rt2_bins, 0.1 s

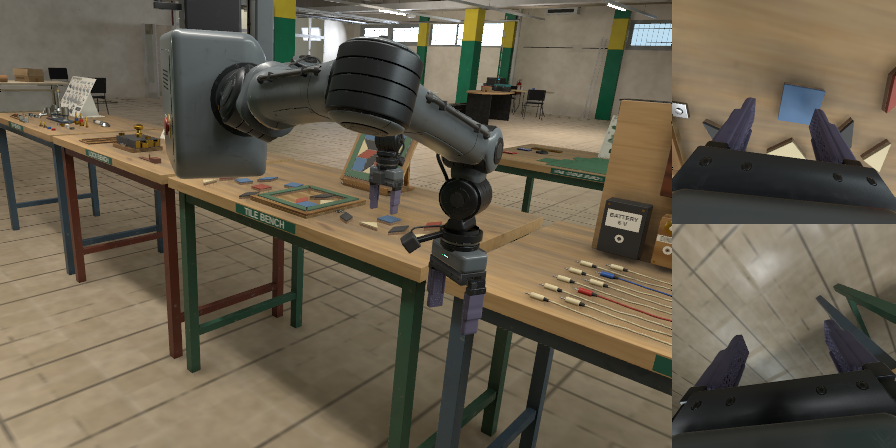R 332 -451 55, 0 0 -100, 0 100 0, 94. L 543 235 43, 0 0 -100, 42 -91 0, 67. Base. Camera -165 -1126 460, 36 88 -30, 93 -36 5

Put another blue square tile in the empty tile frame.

0 128 128 128 128 128 128 0 131 124 126 128 128 128 72 128 128 128
